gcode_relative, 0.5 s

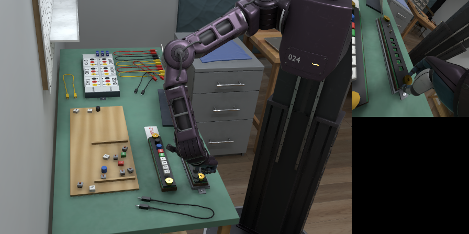R 326 -183 45, 0 0 -100, -100 9 0, 14, tips 13 21 104, 13 59 105, 5 36 62, -8 33 55, -18 33 50. Base. Camera 1223 225 896, -73 -42 -54, -54 84 7

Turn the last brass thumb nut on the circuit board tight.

G91 G1 X-0.5 Y-0.1 Z-1.1 A-0.1 B0.1 C-28.3 S7.0
M100 (thumb) 0.0 5.4 -1.3
M100 (index) 0.6 -5.1 -0.8
